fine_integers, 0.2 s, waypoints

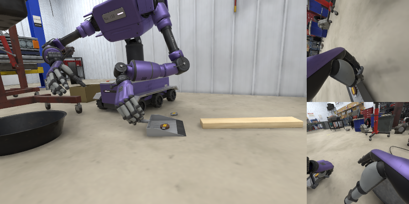R 691 58 289, -33 59 -74, 87 49 0, 168, tips 26 -19 216, 37 181 219, 6 183 219, -22 184 212, -49 180 181. L 538 438 70, -34 38 -86, -91 -36 20, 16, tips 29 -63 217, 36 -107 220, 7 -102 219, -21 -99 213, -48 -103 191. Camera 1253 1109 371, -79 -58 -20, -58 81 -6
69090,5759,28917,-12473,-21272,-4819,16800,2603,-1861,21614,3696,18141,21864,650,18303,21922,-2209,18404,21243,-4892,17957,18069,53804,43796,6982,-23803,17026,7720,1556,2869,-6272,21663,3623,-10721,22006,719,-10174,21911,-2149,-9867,21291,-4809,-10263,19121

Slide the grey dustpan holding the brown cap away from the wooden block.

69068,5727,28899,-12479,-21265,-4819,16800,2616,-1837,21656,3633,18245,21824,653,18313,21923,-2208,18403,21246,-4909,18076,18023,56155,47651,7686,-22361,18538,7518,144,2957,-9396,20415,3523,-8521,21206,773,-9105,21428,-2150,-9913,21291,-4811,-10308,19121
